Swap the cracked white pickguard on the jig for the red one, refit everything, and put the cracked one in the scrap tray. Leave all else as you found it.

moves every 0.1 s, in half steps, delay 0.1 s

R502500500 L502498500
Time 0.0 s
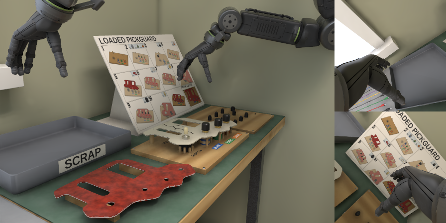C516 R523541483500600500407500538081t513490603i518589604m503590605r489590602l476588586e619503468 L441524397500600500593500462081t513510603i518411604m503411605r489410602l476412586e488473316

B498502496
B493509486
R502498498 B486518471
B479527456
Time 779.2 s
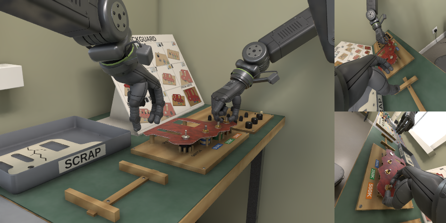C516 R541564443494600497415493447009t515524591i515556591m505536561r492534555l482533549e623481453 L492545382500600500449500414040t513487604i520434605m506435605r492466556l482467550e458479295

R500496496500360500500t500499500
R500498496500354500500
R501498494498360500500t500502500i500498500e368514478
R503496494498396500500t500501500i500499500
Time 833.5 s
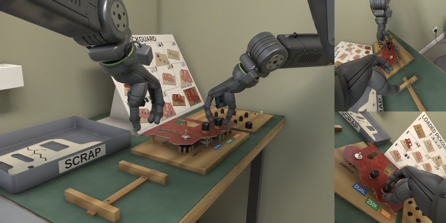C516 R535559432499600503416497555024t513522604i520558605m505558605r492535547l481535543e627511443 L492545382500600500449500414040t513487604i520434605m506435605r492466556l482467550e458479295

Rt500498500r500499504l501498503
R502492498l501499504
R502486498r500500502
R502478500
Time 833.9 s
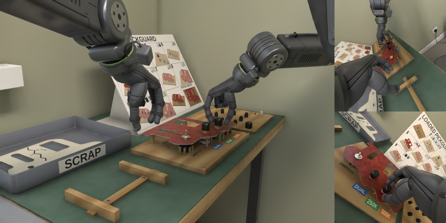C516 R535558432499600503416497555026t513520604i520559605m505559605r492534552l482533548e627511443 L492545382500600500449500414040t513487604i520434605m506435605r492466556l482467550e458479295

R502474500r500500502l500500501
R500478500r500500502l500500501
R498484500
R498490500r500500502
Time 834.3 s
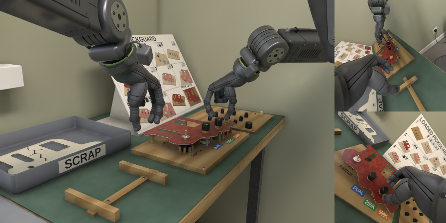C516 R535555433499600503416497555027t513520604i520559605m505559605r492534554l482533550e627510444 L492545382500600500449500414040t513487604i520434605m506435605r492466556l482467550e458479295

Rr500500501
hold
R502498498t500502500i500498500m500497500
Rt500504500i500496500m500495500
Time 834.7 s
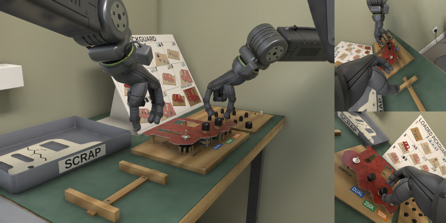C516 R535554433499600503416497555026t513520604i520559605m505559605r492534555l482533550e627510444 L492545382500600500449500414040t513487604i520434605m506435605r492466556l482467550e458479295

Rm500495500
Rt500503500i500496500m500495500
Rt500503500i500496500m500495500
Ri500496500m500495500
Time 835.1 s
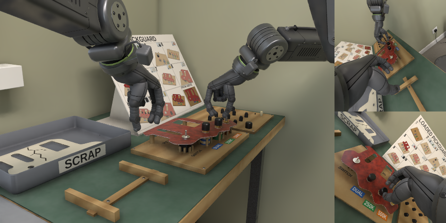C516 R535554433499600503416497555018t513523604i520555605m505553605r492534555l482533550e627510444 L492545382500600500449500414040t513487604i520434605m506435605r492466556l482467550e458479295

Rt500503500i500496500m500495500
Rt500503500i500496500m500495500
Rt500503500i500495500m500494499
Rt500503500i500495500m500495499
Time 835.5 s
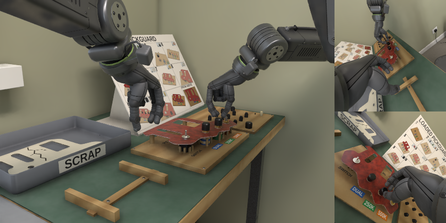C516 R535554433499600503416497555008t513527604i520549605m505546606r492534555l482533550e627510444 L492545382500600500449500414040t513487604i520434605m506435605r492466556l482467550e458479295

Rt500503500i500495500m500496500
Rt500504500i500495500
hold
Rt500504501
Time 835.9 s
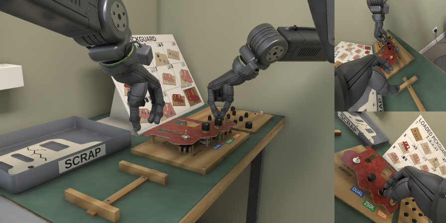C516 R535554433499600503416497555000t513531604i520543606m505542605r492534555l482533550e627510444 L492545382500600500449500414040t513487604i520434605m506435605r492466556l482467550e458479295

Rt500504501
R502502498t500505500
R502508498t500505498i499497499m500498499
R502512498t500509496i498496498m499496497r500500499l500500499
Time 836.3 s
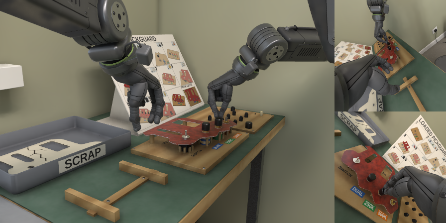C516 R535554433499600503416497555000t513534605i520542606m505542606r492534555l482533550e627510444 L492545382500600500449500414040t513487604i520434605m506435605r492466556l482467550e458479295

R502516500t500504498i499498499m500498499r500500497l501500498
R502518500t501508497i499494498m499494498
R502522500
R502524500500500498500r500501499l500501499
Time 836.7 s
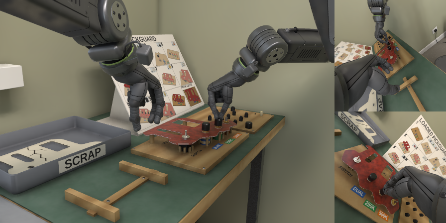C516 R535555432499600504416497554000t512534604i520541605m505540605r492534553l483533548e627510444 L492545381500600500449500414040t513487604i520434605m506435605r492466556l482467550e458479295

hold
R502524502
R504522502
R504512502
R504502500
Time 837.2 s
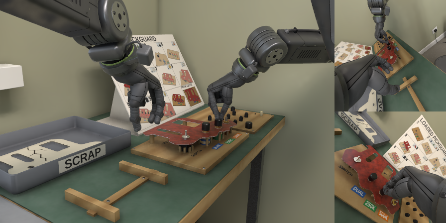C516 R534556432499600504416497554000t512533605i520539604m504538604r492534552l482534547e626510444 L493545381500600500449500414040t513487604i520434605m506435605r492466556l482467550e458479295

R504492502t501504498i500501500m501502500r500500501l500499501
R504484500t501496499i500510501m501511501r500500502l500500501
R504482500t500490500i501517502m501516501r500499503l500500501
Ri500514501m500514501r500500502l500500501
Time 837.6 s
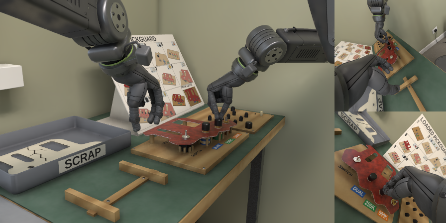C516 R534555433500600504416498554000t512533604i520539605m505540604r492534553l482533548e626510444 L492545382500600500449500414040t513487604i520434605m506435605r492466556l482467550e458479295

Ri499509500r500500501l500500501
Ri499503499
Rl500500501
hold
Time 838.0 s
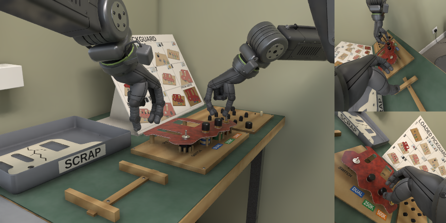C516 R535553432500600504416498554019t512524604i520555606m505555605r492534555l482533549e626510444 L492545382500600500449500414040t513487604i520434605m506435605r492466556l482467550e458479295

Rt500497500i500502500m500502500l500499501
R508496503500502500500t500493500i500507500m500507500
R513492509500504500500m500506500
R522488520498506500500e521482506
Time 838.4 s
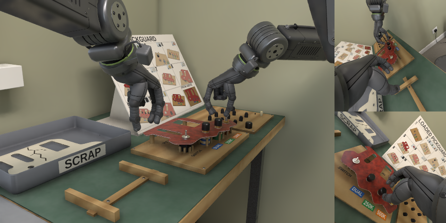C516 R535553433500600504416498555028t512519604i520559605m505560605r492534555l482533550e626510444 L492545382500600500449500414040t513487604i520434605m506435605r492466556l482467550e458479295

R533486530498508502500e534476506
R548484545498510502500e552466505
R564486557498512500500
R577492570498512500500
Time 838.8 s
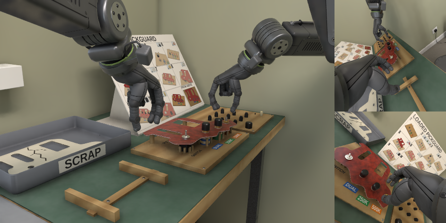C516 R540551438499600503419498558033t512517604i520562605m505562605r492534555l482532550e631507445 L492545382500600500449500414040t513487604i520434605m506435605r492466556l482467550e458479295

R586500579498512500500
R590516582498510500500
R588532582498510500500
R577548570498510500500
